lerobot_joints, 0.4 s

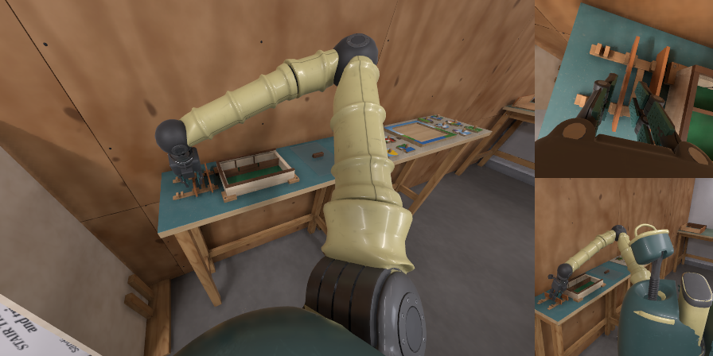R joints 140 49 47 128 85 71 97, 657 -242 52, 42 -17 -89, -41 -91 -1, 32. Torso joints 456. Camera 110 -63 456, 54 -57 -62, -72 -69 0
{"j1.pos": 139.6, "j2.pos": 48.7, "j3.pos": 46.7, "j4.pos": 128.1, "j5.pos": 85.1, "j6.pos": 71.0, "j7.pos": 96.8, "grip.pos": 29, "t1.pos": 456.1}

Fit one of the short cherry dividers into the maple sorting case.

{"j1.pos": 138.9, "j2.pos": 48.7, "j3.pos": 46.2, "j4.pos": 128.4, "j5.pos": 83.9, "j6.pos": 70.3, "j7.pos": 97.6, "grip.pos": 29, "t1.pos": 456.2}
